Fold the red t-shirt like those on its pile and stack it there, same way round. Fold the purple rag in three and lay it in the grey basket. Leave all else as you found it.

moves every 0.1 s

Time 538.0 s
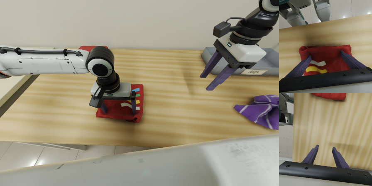C555 R570576316500600500503500600060e627522269 L476607298501600495400502504126e402531287 E493554

L491501491
L490501489498500500500
L490501489
L490501489
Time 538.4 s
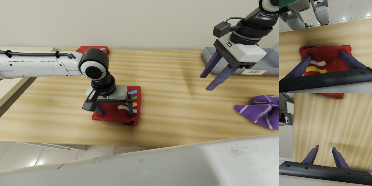C555 R570576316500600500503500600060e627522269 L472607294501600494400502504126e398531284 E493554

L489501488498500500500
L489501488
L490501488e491497493
L490501488498500500500
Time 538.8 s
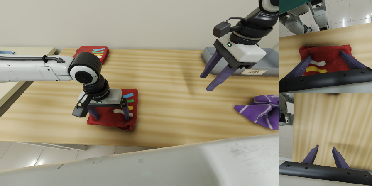C555 R570577316500600500503500600060e627522269 L468607289501600492400502504126e393531281 E493554

L490501489
L490501489498500500500
L490500489
L490500489498500500500
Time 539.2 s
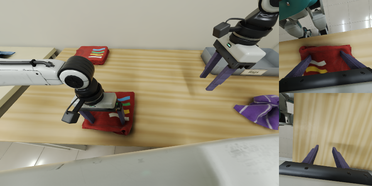C555 R570577316500600500503500600060e627522269 L463607284501599490400502504126e389531278 E493554

L490501489
L490501489
L490500489499500500500
L490500489498500500500
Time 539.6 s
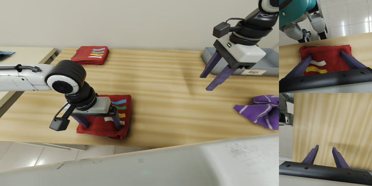C555 R570577316500600500503500600060e627522269 L459607280501599489400502504126e385531274 E493554

L490501489
L490501490
L491500490498500500500
L494498494
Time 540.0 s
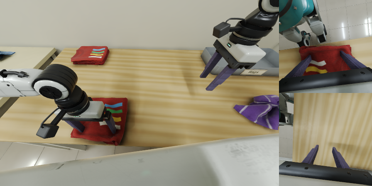C555 R570577316500600500503500600060e627522269 L455607275501599486400502504126e381532270 E493554

L498495498
L500491500
L500487502
L500483503
